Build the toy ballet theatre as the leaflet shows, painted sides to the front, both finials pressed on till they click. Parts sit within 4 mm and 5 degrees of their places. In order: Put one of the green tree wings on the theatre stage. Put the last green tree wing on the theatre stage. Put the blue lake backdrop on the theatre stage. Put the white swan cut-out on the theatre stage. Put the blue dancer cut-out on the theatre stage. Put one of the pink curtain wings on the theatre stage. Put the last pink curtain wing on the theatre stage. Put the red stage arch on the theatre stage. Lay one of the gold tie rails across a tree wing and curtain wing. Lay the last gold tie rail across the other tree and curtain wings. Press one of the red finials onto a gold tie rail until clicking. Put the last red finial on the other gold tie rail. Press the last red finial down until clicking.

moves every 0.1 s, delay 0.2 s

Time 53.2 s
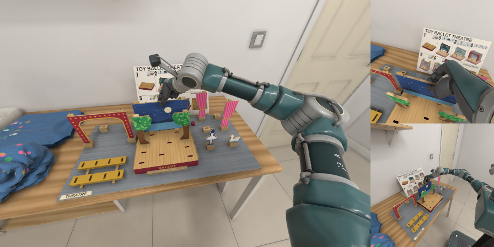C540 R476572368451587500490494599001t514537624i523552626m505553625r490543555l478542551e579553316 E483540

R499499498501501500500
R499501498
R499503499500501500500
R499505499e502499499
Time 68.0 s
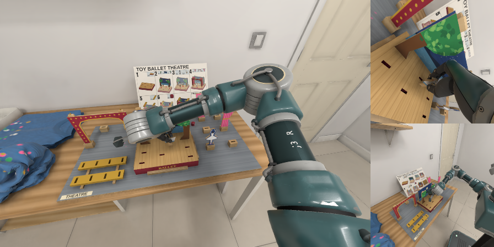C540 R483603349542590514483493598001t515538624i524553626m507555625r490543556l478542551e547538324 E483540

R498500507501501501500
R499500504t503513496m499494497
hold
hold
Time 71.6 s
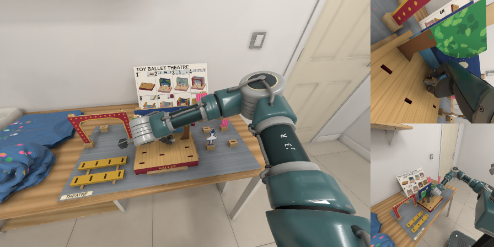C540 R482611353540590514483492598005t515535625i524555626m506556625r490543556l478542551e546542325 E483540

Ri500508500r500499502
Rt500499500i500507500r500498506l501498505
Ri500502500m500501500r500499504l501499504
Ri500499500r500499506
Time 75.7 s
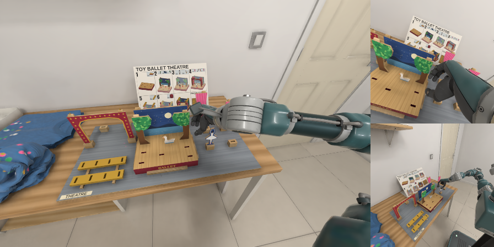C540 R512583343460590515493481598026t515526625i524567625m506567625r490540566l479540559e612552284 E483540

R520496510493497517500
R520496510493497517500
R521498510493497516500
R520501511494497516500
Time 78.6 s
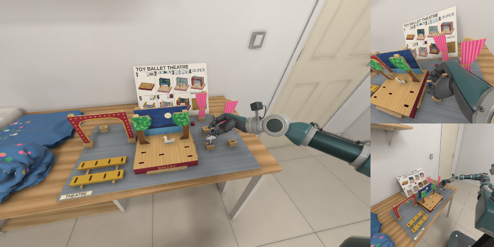C540 R529596353420560493489497599014t515533625i524561626m506562625r490540566l479540559e619561266 E483540

Rt501506499i499496499m500497499r500500498l500500498
Rt500502501i500495500m500496500r499500500l500499500
Rt500501501i500497501m500496501r500500501
Rt499502501i500496501m500496501
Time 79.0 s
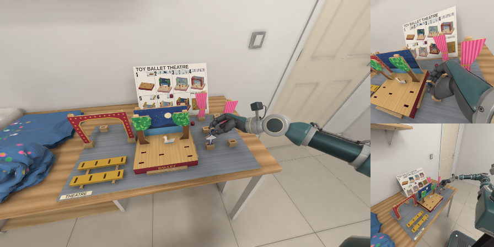C540 R529596353420560493489497599007t516538623i523558625m506561625r490540565l479540558e619561266 E483540

Rt500504500i500494500m500495500
Rt500499500i500498500m500494500
Rt500503499i500496499m500499499
Rt500509497i499495498m500498498r500500499
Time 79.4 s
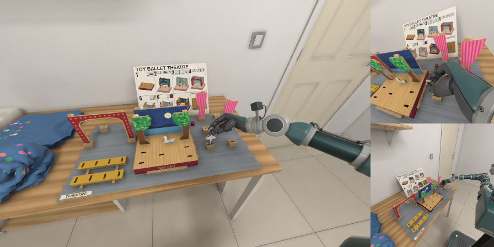C540 R529596353420560493489497599003t515537625i524555627m506556626r490540566l479539559e619561266 E483540

Rt501515495i499493497m500497497r500500497l500501498
Rt501516494i498492497m500494497l501500497
Rr500500497l501501497
Rt501514495r500500497l501501497
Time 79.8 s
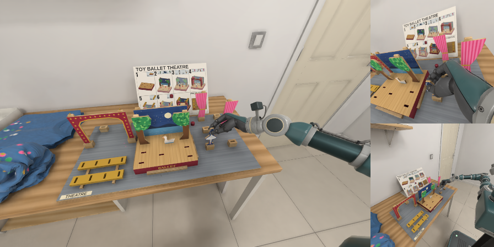C540 R529596353421560493489497599001t515538624i525554626m507555625r490540564l479539557e619561266 E483540

Rr500500497
Rr500500497l500500498
R499498499
R499491499r500501497l500500498
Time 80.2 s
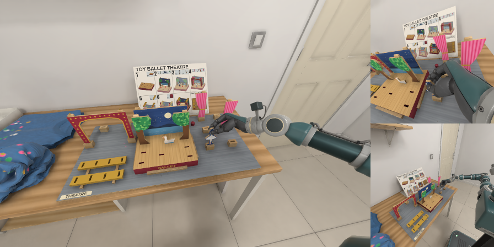C540 R529596353420560493489497599001t515538624i524554626m507555625r490540560l479540554e619561266 E483540

R499482499
R498479498
R495480497m499495498r499501498l500501499
R485482494
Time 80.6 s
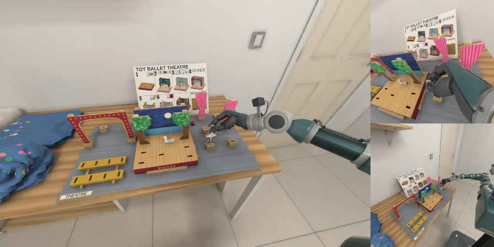C540 R529590353420560493489497599001t515538624i524554626m507555625r491541558l479540552e619561266 E483540

R474483491
R462484488t503514495r500502499l500501499
R455485486
R452486484
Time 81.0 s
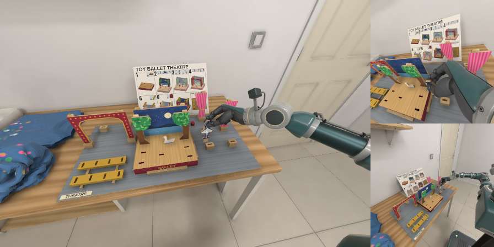C540 R519583350421560493489497599001t515538624i524554626m506555625r490542556l478541551e618560270 E483540

R452487484e486486528
R451488484e483483532
R451491484e479482534
R452497484e476485535
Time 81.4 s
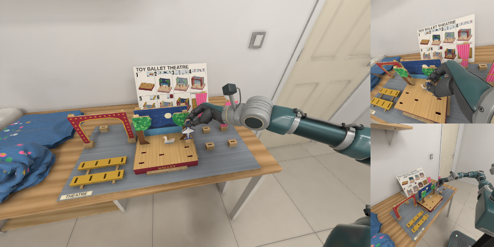C540 R496577343421560493489497599001t515538624i524554626m506555625r490543556l478542551e612554283 E483540

R454503485e473489535
R463513487
R475519491
R487518495
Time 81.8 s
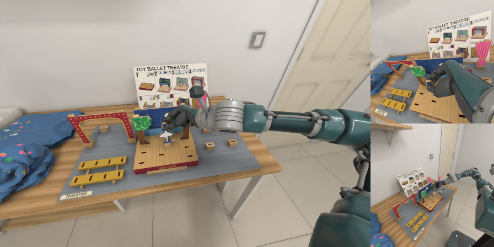C540 R480579338421560493489497599001t515538624i524554626m506555625r490543556l478542551e601549298 E483540

R495514497
R499507498
R499502498
hold
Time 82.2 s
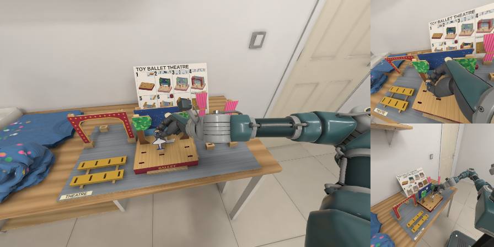C540 R477585336420560493489497599001t515538624i524554626m506555625r490543556l478542551e599552301 E483540

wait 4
R500500500
hold
hold
hold
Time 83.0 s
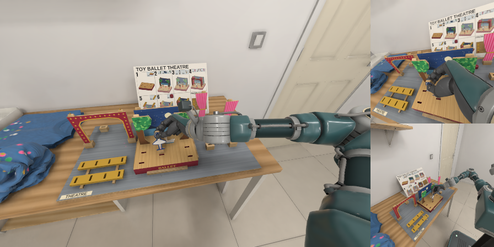C540 R477586337420560493489497599001t515538624i524554626m506555625r490543556l478542551e599552301 E483540

R500500498500502500500
R500501498500503500500
R500501498500503500500
R499501498500504501500
R499501498499504501500
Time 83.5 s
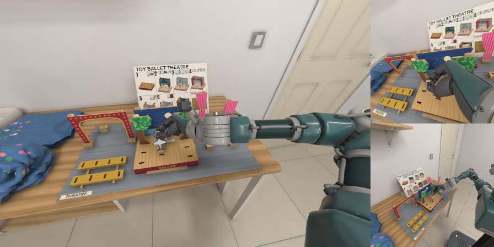C540 R477586337420560495492498600001t515538624i524554626m506555625r490543556l478542551e598553302 E483540

R499502498
R499501498500501500500
Ri497491496
hold
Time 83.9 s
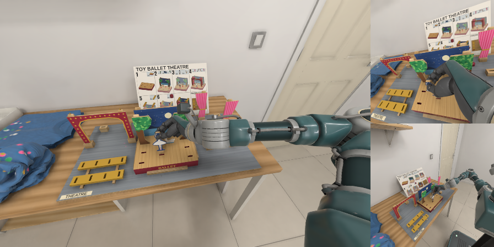C540 R477587337419559498496499600001t515538624i524554626m506555625r490543556l478542551e598553302 E483540

hold
hold
R499499499500500499500
R499500499
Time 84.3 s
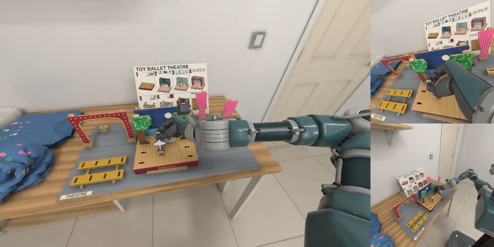C540 R477587336419559498496498600001t515538624i523554626m506555625r490543556l478542551e598554302 E483540

R499501499500499499500
R499503499
R499504499500500499500
R499505499
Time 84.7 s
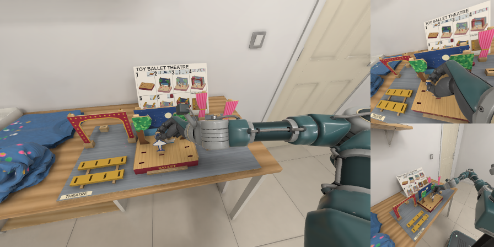C540 R477587336420560497495499600001t515538624i523554626m506555625r490543556l478542551e598553303 E483540

R500505499
R500505498
R500505498
R499505499
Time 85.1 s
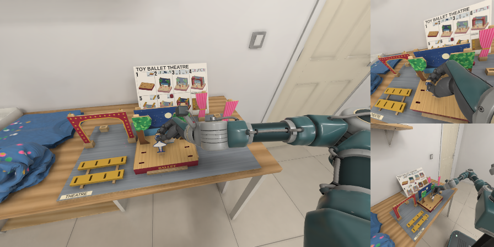C540 R477589337421561497496499600001t515538624i523554626m506555625r490543556l478542551e597554303 E483540

R499505499
R499505499
R499505499
R499505499
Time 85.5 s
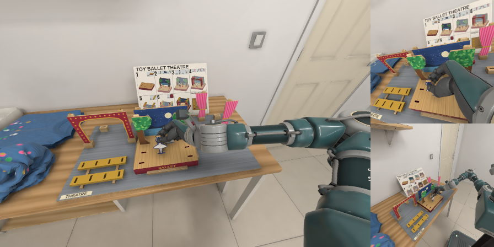C540 R477592336421561497496499600001t515538624i523554626m506555625r490543556l478542551e597556303 E483540

Re502500499
R500501498t504514496i499492497m499494497
hold
hold
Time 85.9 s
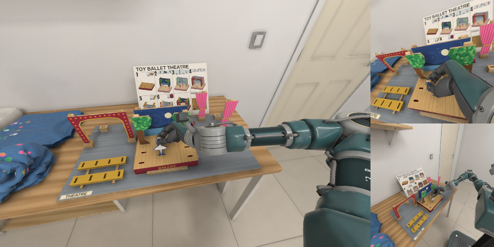C540 R477593337421561497496499600001t515538624i524554626m506555625r490543556l478542551e597556303 E483540

R499500499
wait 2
Rt501507498i499496499m500497499
Rt499500500i500499500m500499500
Rt500499500i500501500m500501500
Rt500499500i500501500m500502500
Rt500498500i500502500m500503500
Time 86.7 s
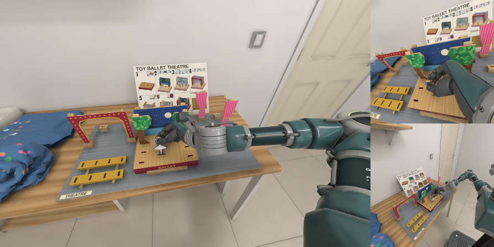C540 R477593336421561497496499600003t515537625i525554626m506556626r490543556l478542551e597556303 E483540

Rt500498500i500503500m500503500
Rt500496499i499506499m500504499r500498504l500499503
Rt500497499i499505499m500502499r500499503
Rt500499500m500501500r500498507l501498506
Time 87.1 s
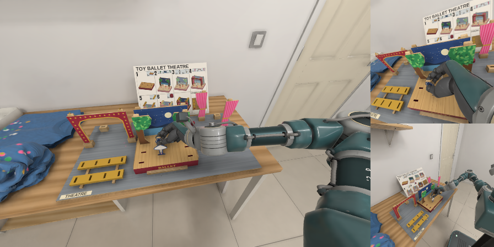C540 R477593336421561497496499600009t515535625i525557626m506559626r490543556l478542551e597556303 E483540

Ri500501500r500499504l500499503
R499495499r500500504l500500503
R499486499r500500502l500500502
R500474500r500500502
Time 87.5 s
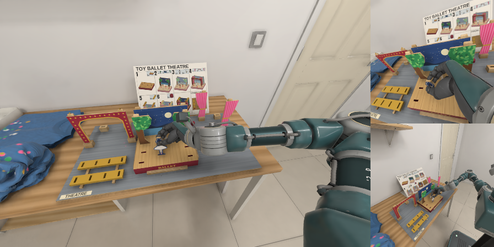C540 R477593336421561497496499600014t515533625i524561625m506561625r490541562l478540556e597555303 E483540

R502464502r500500502e506479493
R507458506r500500502l501500501
R513456512r500499501
R521461521500499501500t500495499i499504500m501505500
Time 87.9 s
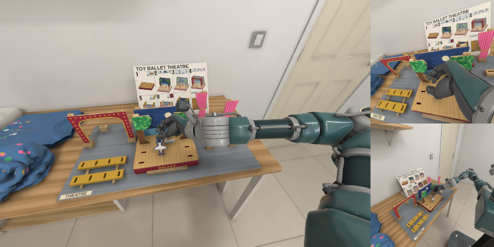C540 R478579338421561497496499600013t515533625i524561625m506561625r490541565l478540558e599548301 E483540

R529471528t500493499i499506500m501507500l500499501
R534483533500499501500t500494500i500505500
R536493534m500502500
R538500534500499500500
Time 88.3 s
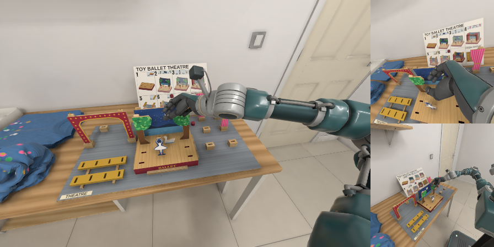C540 R488567348420560497495499600023t515528624i523566625m507566625r490540566l479539559e605547293 E483540

R539502533501499500500
R541503531501499501500e509508488
R543503528e508505488
R544503525501499500500
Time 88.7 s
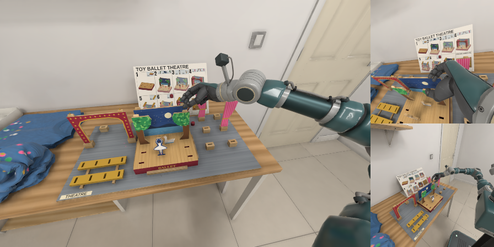C540 R505567363420559496494499600026t515526625i524567625m507567625r490540566l478539560e609551288 E483540

R545502523501498500500
R547502521
R547502518501499501500
R548502515
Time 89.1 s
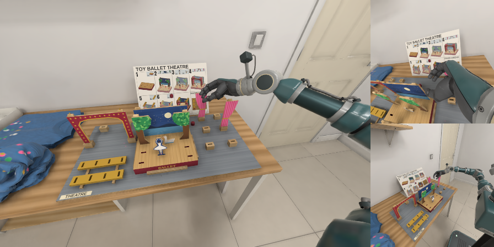C540 R525568374419559494492498600026t515526625i524567625m507567625r490540566l478539560e612554284 E483540

R549503514500499500500
R545503513500499500500
R538504512
R528504509501499500500
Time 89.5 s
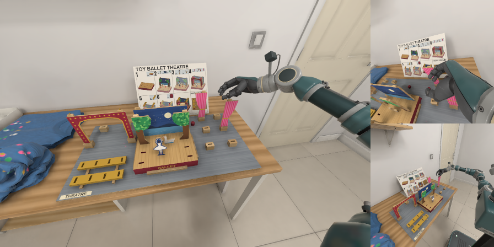C540 R546569381419558494491498600026t515526625i524567625m507567625r490540566l478539560e612556282 E483540

R518503505
R509502501500500500500
R503500499
R500499499
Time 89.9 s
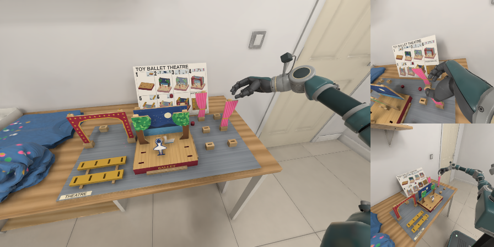C540 R557571385418557493490497599026t515526625i524567625m507567625r490540566l478539560e612556283 E483540

hold
hold
hold
R499506498
R499514499
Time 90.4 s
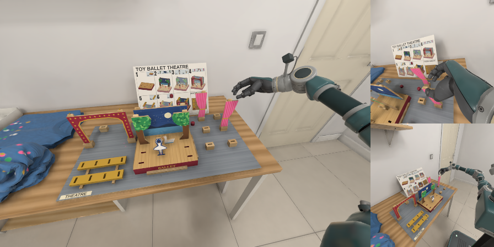C540 R558571385418557493490497599026t515526625i524567625m507567625r490540566l478539560e612556283 E483540

R500520499e499500499
R500521499t500505500i500497500m500497500
R499516498501500500500t500507500i500495500m500495500
R499512498i500495500m500495500
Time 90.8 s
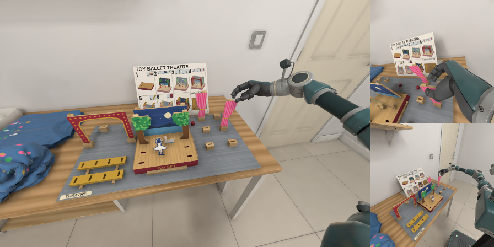C540 R558578385418557493490497599026t515526625i524567625m507567625r490540566l478539560e612557283 E483540

R499505498i500499500m500499500
Rt500507498i499497499m500497499r500500499l500501499
Rt500502499i500499500m500499500r499500500l501500500
Rt500501500i500498500m500498500r500500501
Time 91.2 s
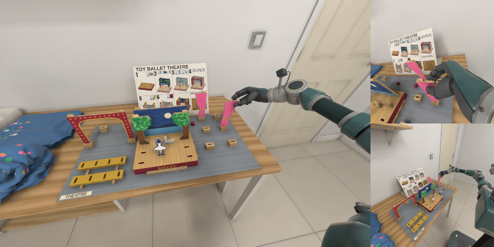C540 R557583385418557493490497599013t515534624i524562625m507562625r490540566l478539559e612557283 E483540

Rt500501501i500497501m500496501r500500501
Ri500496500m500495500
Rt500504500i500495500m500495500
Rt500505500i500494500m500494500
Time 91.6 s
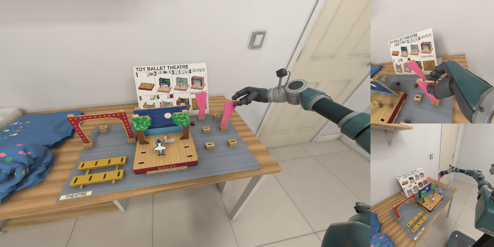C540 R558583385418557493490497599007t515536624i524559626m507558626r490540566l479539560e612557283 E483540

Rt500501500i500495500m500499500
Rt500503499i500498499m500498499
Rt501509496i499497498m499496497r500500498l500500499
Rt501515495i498495498m499494497r500500497l500500497
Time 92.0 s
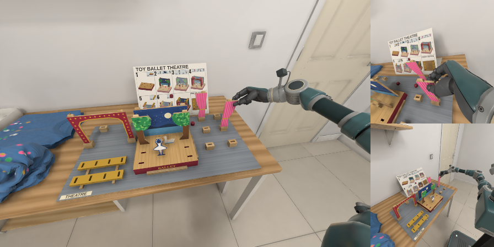C540 R558582385418557493490497599004t515536625i524555626m507555626r490540566l479539560e612557283 E483540

Rt501516494i498494497m499493496r500500497l501500497
Rt501515495m500493497r500500497l501500497
Ri499493497r500500497
Rt502514495r500500497l500500498
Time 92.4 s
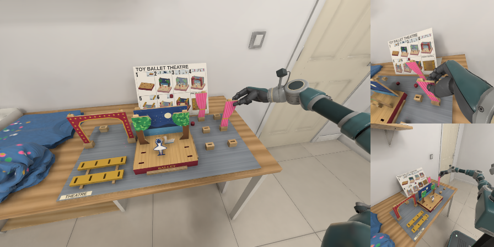C540 R558583385418557493490497599001t515539624i523555625m506555625r490540563l479539557e612557283 E483540

hold
Rr500500497l500501498
hold
Rr500501498l500501498
hold
